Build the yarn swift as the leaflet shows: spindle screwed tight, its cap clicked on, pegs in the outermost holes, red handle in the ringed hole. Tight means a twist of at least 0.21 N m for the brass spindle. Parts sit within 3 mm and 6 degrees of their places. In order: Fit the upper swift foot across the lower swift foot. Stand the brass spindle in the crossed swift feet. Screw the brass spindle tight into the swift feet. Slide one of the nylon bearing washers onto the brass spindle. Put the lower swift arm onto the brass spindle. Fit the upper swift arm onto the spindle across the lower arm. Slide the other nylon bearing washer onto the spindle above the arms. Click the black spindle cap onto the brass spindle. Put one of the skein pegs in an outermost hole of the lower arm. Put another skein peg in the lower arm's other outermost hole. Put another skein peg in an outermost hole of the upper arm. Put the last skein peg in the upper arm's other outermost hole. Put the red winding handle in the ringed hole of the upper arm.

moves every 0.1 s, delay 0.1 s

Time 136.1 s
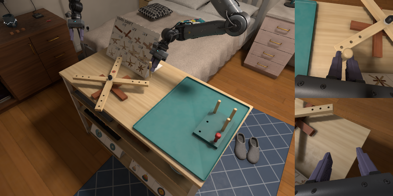C548 R379664531497579439400500505057e388558629 L503671461454579459434500575014e603598455

L483504480
L486506483
L493506491501500500500
L498504498
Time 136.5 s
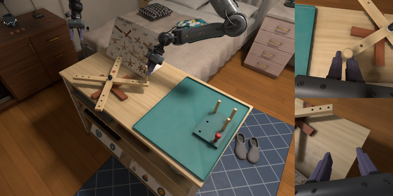C548 R379664531497579439400500505057e388558629 L497673453454579459434500575014e600598451

L500503500
L500503500
L500502500
L501502500
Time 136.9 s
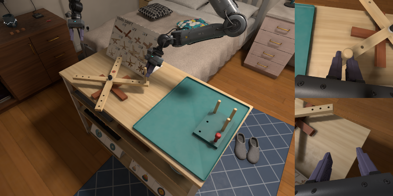C548 R379664531497579439400500505057e388558630 L496675452454579459433500575014e600598451

L500503500
L500504500
L499506501
L500508501
